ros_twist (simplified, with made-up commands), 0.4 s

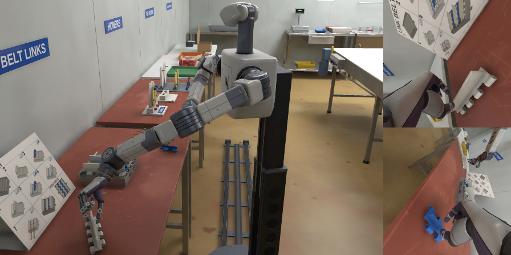R 350 -290 46, 46 -25 -85, 48 88 0, 9, tips 15 30 124, 15 64 125, 6 44 74, -10 40 66, -21 39 59. L 725 386 77, -10 62 -78, -99 -16 0, 10, tips 15 -29 124, 15 -64 126, 6 -43 74, -10 -40 66, -21 -39 60. Base. Camera 610 1558 848, -19 -91 -36, -98 20 0

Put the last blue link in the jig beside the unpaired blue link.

right_twist: {linear: {x: -0.001, y: 0.000, z: -0.037}, angular: {x: 0.00, y: 0.00, z: 0.00}}
right_gripper: {position: 0.009}
right_thumb: {thumb_x: 0.000, thumb_y: 0.000, thumb_z: 0.000}
right_index: {index_x: 0.000, index_y: 0.000, index_z: 0.000}
right_middle: {middle_x: 0.000, middle_y: 0.000, middle_z: 0.000}
right_ring: {ring_x: 0.000, ring_y: 0.000, ring_z: 0.000}
right_little: {little_x: 0.000, little_y: 0.000, little_z: 0.000}
left_twist: {linear: {x: 0.000, y: 0.000, z: 0.000}, angular: {x: 0.00, y: 0.00, z: 0.00}}
left_gripper: {position: 0.009}
left_thumb: {thumb_x: 0.000, thumb_y: 0.000, thumb_z: 0.000}
left_index: {index_x: 0.000, index_y: 0.000, index_z: 0.000}
left_middle: {middle_x: 0.000, middle_y: 0.000, middle_z: 0.000}
left_ring: {ring_x: 0.000, ring_y: 0.000, ring_z: 0.000}
left_little: {little_x: 0.000, little_y: 0.000, little_z: 0.000}
cmd_vel: {linear: {x: 0.000, y: 0.000}, angular: {z: 0.000}}
